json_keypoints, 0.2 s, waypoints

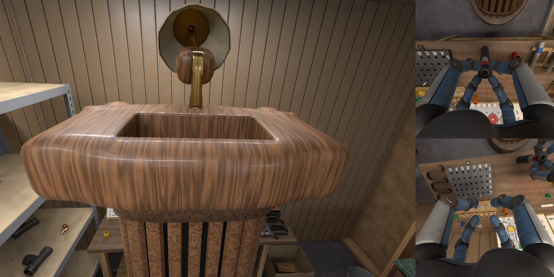R 500 -341 359, 0 0 -100, 77 64 0, 46, tips 0 -33 179, 32 0 179, 0 32 179, -32 0 179. L 403 -131 201, 0 0 -100, -71 71 0, 31, tips 0 26 179, 25 0 178, 0 -24 178, -25 0 178. Base. Camera -524 14 1127, 92 -10 -39, -8 -100 5
{"right": {"points": [500.4, -341.1, 479.2, 475.3, -362.0, 359.2, 525.6, -319.7, 359.3], "thumb": [0.0, -33.0, 178.6], "index": [32.2, 0.0, 178.7], "middle": [-0.1, 32.2, 178.7], "ring": [-32.2, 0.0, 178.7]}, "left": {"points": [403.1, -130.5, 320.7, 384.7, -113.0, 200.8, 420.5, -148.7, 200.7], "thumb": [0.0, 26.2, 178.7], "index": [24.8, 0.0, 178.4], "middle": [0.2, -23.9, 178.2], "ring": [-25.3, -0.1, 178.2]}, "base": [0.0, 0.0, 0.000]}

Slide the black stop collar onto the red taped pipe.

{"right": {"points": [500.3, -341.2, 479.2, 475.2, -362.1, 359.1, 525.6, -319.7, 359.2], "thumb": [0.0, -33.8, 179.0], "index": [32.6, 0.0, 178.9], "middle": [-0.1, 32.6, 178.9], "ring": [-32.6, 0.0, 178.9]}, "left": {"points": [403.0, -130.3, 306.2, 389.3, -117.5, 186.3, 415.6, -143.7, 186.2], "thumb": [0.0, 20.6, 175.9], "index": [17.6, -0.2, 175.2], "middle": [0.2, -18.2, 175.0], "ring": [-18.8, 0.8, 175.7]}}
